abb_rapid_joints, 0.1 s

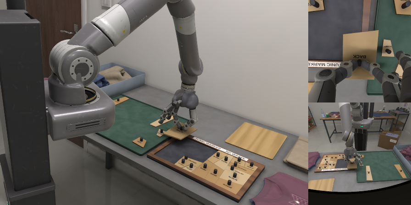R joints -1 48 13 105 -26 34 -96, 579 120 76, -1 2 -100, -38 92 2, 7, tips 0 -17 176, 30 95 176, 0 14 178, -30 94 176. Torso joints 857. Base. Camera -195 -849 713, 49 77 -40, 86 -51 8
MoveAbsJ [-1.4,47.7,13.4,104.6,-26.0,34.4,-95.6], vmax, fine, tool0;
g_MoveTo 7.0;
Set_thumb [0.0,-16.7,175.6];
Set_index [30.3,94.6,176.0];
Set_middle [0.0,13.6,177.9];
Set_ring [-30.3,94.4,176.2];
Set_torso [856.7];
Set_base [0.0,0.0,0.0];

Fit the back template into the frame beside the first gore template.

MoveAbsJ [4.3,47.3,13.8,105.6,-26.9,34.2,-100.0], vmax, fine, tool0;
g_MoveTo 0.0;
Set_thumb [0.0,-4.9,170.7];
Set_index [30.3,94.8,175.9];
Set_middle [0.0,-5.2,169.1];
Set_ring [-30.3,95.1,175.9];
